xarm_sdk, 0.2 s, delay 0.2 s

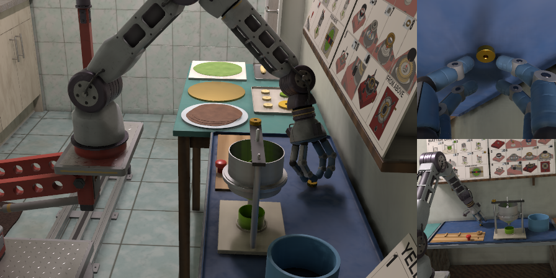R 939 -234 42, 23 -41 -88, 87 50 0, 27, tips 19 -23 145, 18 20 145, -18 20 145, -18 -20 145. Camera 695 -1388 675, -3 91 -42, 100 4 2
arm.set_servo_cartesian([939.4, -233.8, 42.4, -179.9, 28.0, 119.9])
arm.set_gripper_position(183)
arm.move_thumb(18.7, -22.8, 145.4)
arm.move_index(18.4, 20.3, 145.3)
arm.move_middle(-18.4, 20.4, 145.1)
arm.move_ring(-18.4, -20.3, 145.0)

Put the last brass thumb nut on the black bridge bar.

arm.set_servo_cartesian([941.3, -238.5, 27.4, -179.9, 28.0, 119.9])
arm.set_gripper_position(237)
arm.move_thumb(18.7, -25.9, 147.0)
arm.move_index(18.4, 25.3, 146.8)
arm.move_middle(-18.4, 25.0, 146.6)
arm.move_ring(-18.4, -25.2, 146.5)
